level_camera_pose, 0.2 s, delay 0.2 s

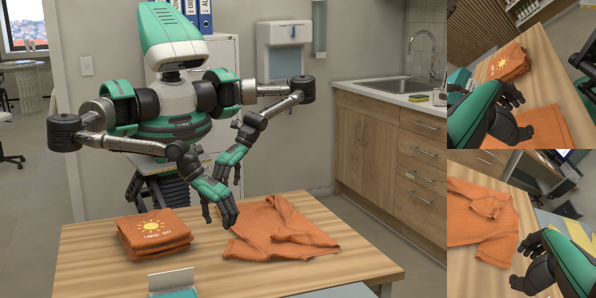R -36 537 1143, 0 100 1, 94 0 -35, 44, tips 15 17 124, 21 76 125, 4 76 125, -13 77 122, -28 79 109. L -10 535 1415, 0 100 1, 86 -1 51, 43, tips 15 -18 125, 21 -76 125, 4 -76 125, -13 -77 121, -28 -78 109. Base. Camera 641, -1 28 96, 100 4 0
R491634536500600501594500465044t500500500i500500500m500500500r500500500l500500500 L498634604500600501586499551043t500500500i500500500m500500500r500500500l500500500 B500500500

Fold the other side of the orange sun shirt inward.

R494641534500600500594500465044 L492641608500600501591499542044
